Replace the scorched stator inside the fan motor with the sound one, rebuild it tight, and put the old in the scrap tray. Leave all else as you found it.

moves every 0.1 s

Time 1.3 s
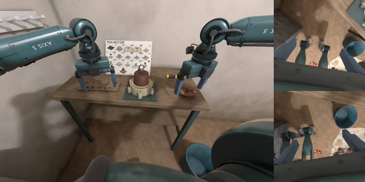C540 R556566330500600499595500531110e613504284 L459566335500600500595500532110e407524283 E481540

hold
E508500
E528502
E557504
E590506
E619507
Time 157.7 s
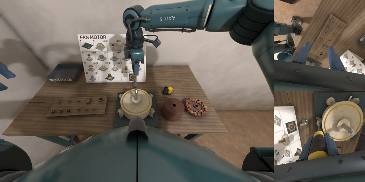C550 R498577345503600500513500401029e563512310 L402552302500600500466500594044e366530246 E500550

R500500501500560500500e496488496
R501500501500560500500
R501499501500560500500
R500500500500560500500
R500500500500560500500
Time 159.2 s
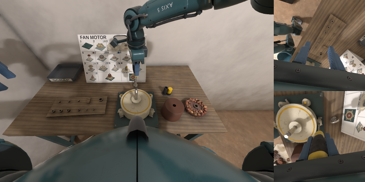C550 R499577346503600500484500599029e555497303 L402552302500600500466500594044e366530246 E500550

R500505500
R500505500500496500500
R500504501500476500500
R500504501500454500500
R500504501500442500500
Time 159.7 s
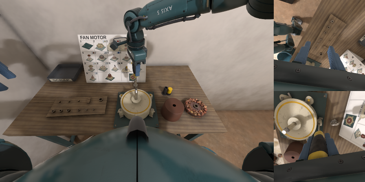C550 R499578346503600500456501590029e556499305 L402552302500600500466500594044e366530246 E500550

R500504501500439501500
R500504501500439501500
R500504501500439500500
R500504500500439500500
R500504500500438500500
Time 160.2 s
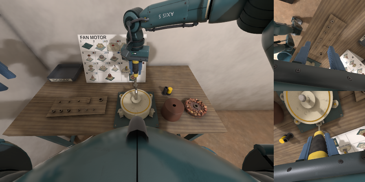C550 R498578346503600500400503504029e561506308 L402552302501600500466500594044e366530246 E500550

R500504500500438500500e505510503
R500504500500439500500e504510503
R500504500500439500500e504511504
R500504500500439500500e505512504
R500504500500439500500e504510503
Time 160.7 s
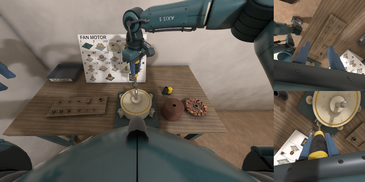C550 R498578346503600500441502419029e563511310 L402552302501600500466500594044e366530246 E500550

R500504500500439500500
R501504500500439500500
R501504500500439501500
R501504501500438501500
R500504501500438500500
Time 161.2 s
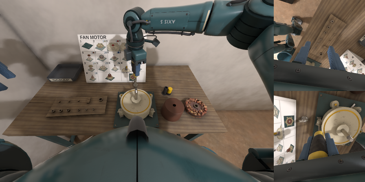C550 R498578345502600500543499410029e565516311 L402552302500600500466500594044e366530246 E500550

R500504501500439500500e501507502
R501504500501439500500e503505501
R501504500501439501500e503508502
R501504501500443500500e503508501
R500504501500463500500
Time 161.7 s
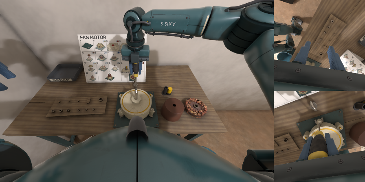C550 R498578345503600500600497505029e565519312 L402552302500600500466500594044e366530246 E500550

R500504501500485500500
hold
hold
R500500501
R500496501501503500500
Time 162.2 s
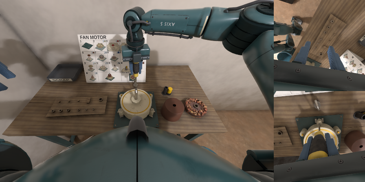C550 R498578345503600500598497518029e565519312 L402552302500600500466500594044e366530246 E500550

R500496501501523500500
R500497500501545500500
R500499500500557500500
R500499500500560500500
R499500500500560500500e497491498
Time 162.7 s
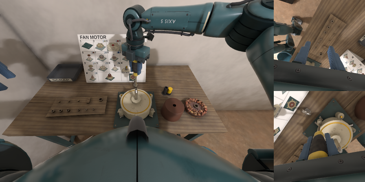C550 R498577345503600500584498446029e565517311 L402552302500600500466500594044e366530246 E500550

R499500500500560500500
R500500501500560500500
R500500501500560500500
R500499500500560500500e497490497
R500499500500560500500
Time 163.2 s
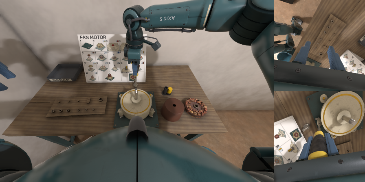C550 R498577345503600500481501402029e563512310 L402552302500600500466500594044e366530246 E500550

R500499500500560500500
R501500500500560500500
R501500501500560500500
R500500500500560500500e495487495
R501500500500560500500
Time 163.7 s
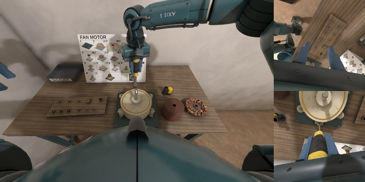C550 R498577346503600500404502471029e562507308 L402552302500600500466500594044e366530246 E500550

R501500500500560499500
R501500500500560500500
R500500500500560500500
R500499499500560500500
R500499499500560500500
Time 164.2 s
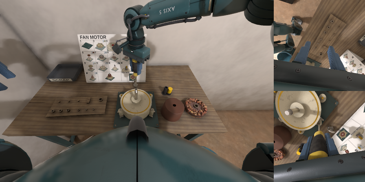C550 R499577346503600500422502563029e559501306 L402552302500600500466500594044e366530246 E500550

R501500499500560500500e490485492
R501500500499556500500
R500502500499536500500
R500503500500515500500
R500505500
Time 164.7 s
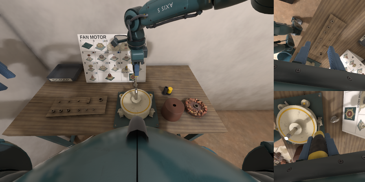C550 R499577345502600500487500599029e555497303 L402552302500600500466500594044e366530246 E500550

R500504500500496500500
R500504500500475500500
R500504501500453500500
R500504501500442500500
R500504501500439500500
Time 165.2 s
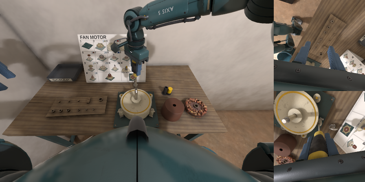C550 R499578346503600500430502571029e558500305 L402552302500600500466500594044e366530246 E500550

R500504501500439500500
R500504501500439500500
R500504501500439500500e506511505
R500504500500438501500e506510504
R500504500500438500500
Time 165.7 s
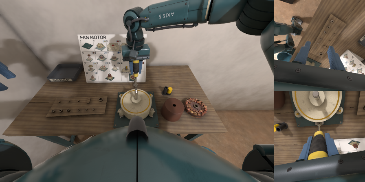C550 R498578346503600500404503471029e561506308 L402552302500600500466500594044e366530246 E500550

R500504500500439500500
R500504500500439500500
R501504500500439501500
R500504500500439500500
R500504500500439500500e503509503
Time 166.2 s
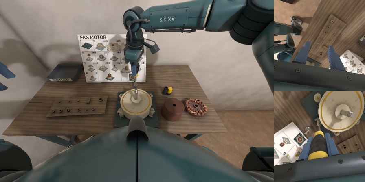C550 R498578346503600500470501405029e563512310 L402552302500600500466500594044e366530246 E500550

R500504500500439500500e503508502
R501504500500438501500e505508502
R501504500500438500500
R501504501500439500500
R501504501500439500500
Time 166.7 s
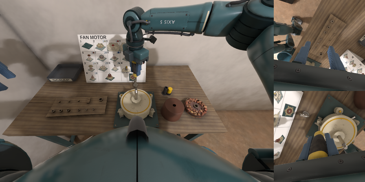C550 R498578345503600500577498437029e564516311 L402552302500600500466500594044e366530246 E500550

R501504501500439500500
R501504500500439500500
R501504501500443500500
R501504501500463500500
R501504501500485501500
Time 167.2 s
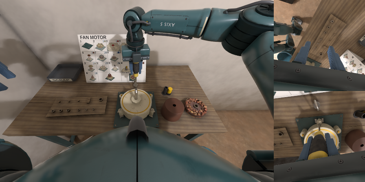C550 R498578345503600500598497517029e565520312 L402552302500600500466500594044e366530246 E500550

hold
hold
R500500501501499500500
R500496501501503500500
R500496501500523500500e497492499
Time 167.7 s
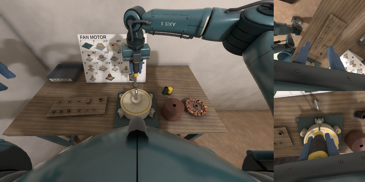C550 R498577345502600500599498513029e566520312 L402552302500600500466500594044e366530246 E500550

R499497501500546500500
R499499500500557500500
R500500500500560500500
R500500500500560500500
R500499500500560500500e498489497
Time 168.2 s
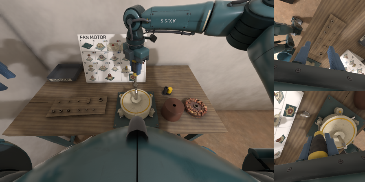C550 R498577345502600500570499429029e565516311 L402552302500600500466500594044e366530246 E500550

R499499500500560500500
R500500500500560500500
R500501500500560500500
R500500501500560500500
R500499501500560500500
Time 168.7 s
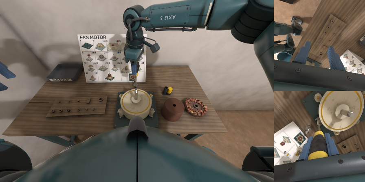C550 R498577346503600501460502408029e563511310 L402552302500600500466500594044e366530246 E500550

R501499500500560500500e496488496
R501500500500560500500
R501500500499560500500
R500500500499560500500
R500500500500560500500
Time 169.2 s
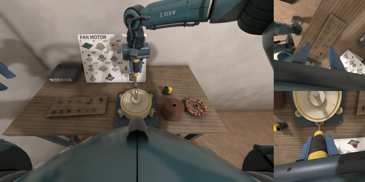C550 R499577346503600500400502492029e561506308 L402552302500600500466500594044e366530246 E500550

R500499500500560499500
R501499499500560499500e492486494
R501500499500560500500
R501500499500560500500
R501500500500560500500
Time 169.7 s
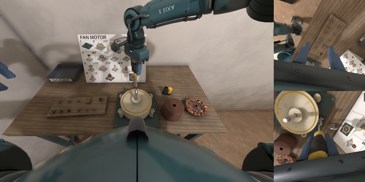C550 R499577345503600500438502578029e558500305 L402552302500600500466500594044e366530246 E500550

R500500500500556500500
R500502499500536500500e492492495
R500503500500514500500
R500504500
R500505500500496500500
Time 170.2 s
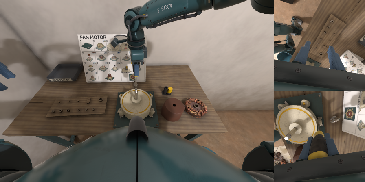C550 R499578345503600500487500599029e555497303 L402552302501600500466500594044e366530246 E500550

R500504500500475500500
R500504501500453500500
R500504501500441500500
R500504501500438500500
R500504501500438500500
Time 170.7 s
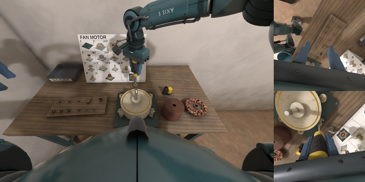C550 R499578346503600500422502562029e559502306 L402552302500600500466500594044e366530246 E500550

R500504501500438500500e507513506
R500504501500438500500e506511505
R500504500500437500500e505512505
R500504500500438500500e505513505
R500504500500438500500e506512504
